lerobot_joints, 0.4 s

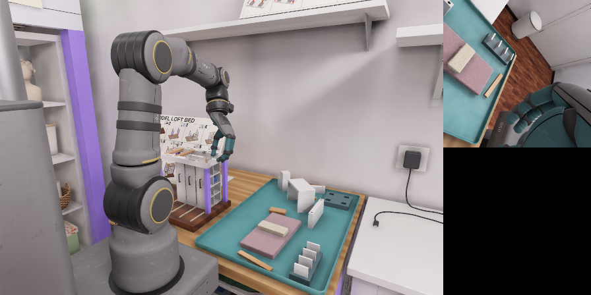R joints -6 2 3 102 -15 102 116, 340 13 227, -20 28 -94, -38 -90 -19, 24, tips 12 21 105, 20 58 105, 5 58 106. Torso joints 491. Base. Camera -245 -390 438, 80 54 -26, 55 -83 -2
{"j1.pos": -6.4, "j2.pos": 2.2, "j3.pos": 3.3, "j4.pos": 102.4, "j5.pos": -14.7, "j6.pos": 102.2, "j7.pos": 115.8, "grip.pos": 30, "thumb_x.pos": 12.2, "thumb_y.pos": 20.9, "thumb_z.pos": 104.7, "index_x.pos": 19.8, "index_y.pos": 57.9, "index_z.pos": 105.2, "middle_x.pos": 5.2, "middle_y.pos": 58.0, "middle_z.pos": 105.6, "t1.pos": 490.7, "forward.pos": 0.0, "left.pos": 0.0, "turn_left.pos": 0.0}

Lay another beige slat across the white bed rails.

{"j1.pos": -1.2, "j2.pos": 2.3, "j3.pos": -1.9, "j4.pos": 106.4, "j5.pos": -8.2, "j6.pos": 101.1, "j7.pos": 125.4, "grip.pos": 31, "thumb_x.pos": 12.4, "thumb_y.pos": 20.6, "thumb_z.pos": 104.7, "index_x.pos": 19.8, "index_y.pos": 57.9, "index_z.pos": 105.2, "middle_x.pos": 5.1, "middle_y.pos": 58.0, "middle_z.pos": 105.6, "t1.pos": 490.7, "forward.pos": 0.0, "left.pos": 0.0, "turn_left.pos": 0.0}
